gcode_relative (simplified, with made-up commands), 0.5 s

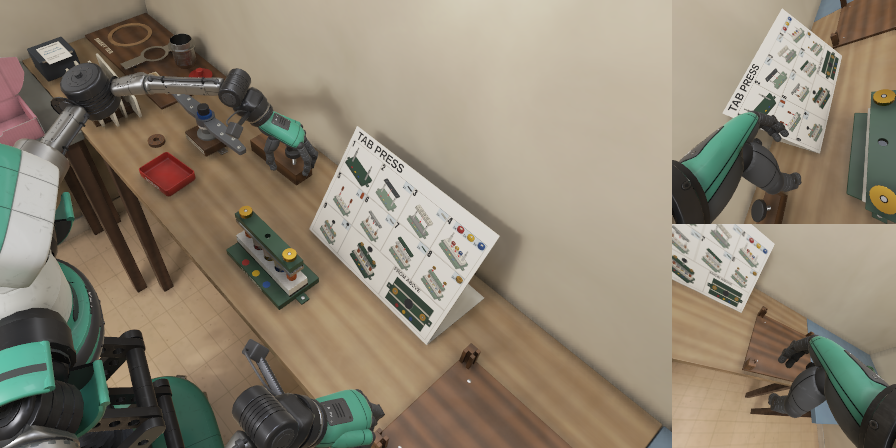R 440 -411 258, 0 0 -100, 100 -1 1, 50, tips 15 14 124, 24 79 126, 7 79 126, -10 40 66, -21 39 59. L 591 190 213, -1 0 -100, -86 52 1, 59, tips 15 -10 124, 24 -84 125, 6 -84 125, -10 -40 66, -21 -39 59. Base. Camera 313 -658 1064, 27 58 -77, 91 -42 0

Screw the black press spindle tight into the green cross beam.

T1 G91 G1 X0.0 Y0.0 Z0.0 A0.0 B0.0 C0.0 S49.9
T2 G91 G1 X32.2 Y74.8 Z-9.0 A0.2 B0.0 C20.2 S59.6
